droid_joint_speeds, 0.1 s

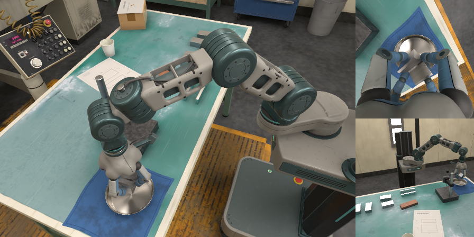R joints -35 -6 45 71 -2 66 -52, 532 420 857, 0 -1 -100, -10 100 -1, 53, tips 0 -35 157, 32 0 156, 0 37 157, -30 0 156. Torso joints 520. Camera 245 686 1511, 27 -61 -74, -92 -38 -3

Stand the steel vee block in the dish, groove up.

[-0.01, -0.01, 0.10, -0.01, 0.01, -0.09, 0.00, 0.76, 0.000, 0.000, 0.000, 0.000, 0.000, 0.000, 0.000, 0.000, 0.000, 0.000, 0.000, 0.000, 0.000]
